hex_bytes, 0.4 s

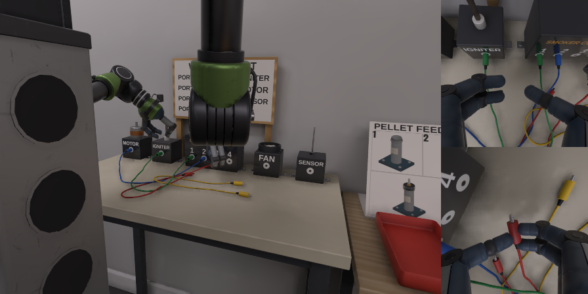R -12 270 880, 10 99 3, 31 0 -95, 4, tips 0 -10 126, 12 12 130, -12 11 130. L -200 185 956, 26 85 46, 90 -3 -44, 24, tips 0 21 130, 12 -20 131, -12 -20 131. Base. Camera 312, 0 22 97, 100 -2 0

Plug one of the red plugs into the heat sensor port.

A3D96C5FE9A491C69FFFF800800800800800800800800800800800800800800800CEE800800800800800800800800800800800800
